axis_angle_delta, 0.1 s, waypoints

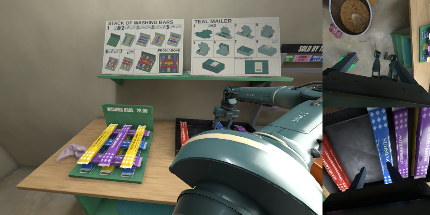R 90 -703 130, 1 -1 -100, -89 -46 0, 59. L 423 228 361, 0 0 -100, 0 -100 0, 110. Base. Head -55 26. Camera 82 -75 507, 52 -74 -44, -82 -57 0

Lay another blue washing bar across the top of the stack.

right position: -2.6 -2.2 -0.3; rotation: -0.73 0.68 0.06 0.3
left position: 0.0 0.0 0.0
base: 0.0 0.0 0.0
head: 0.5 0.0
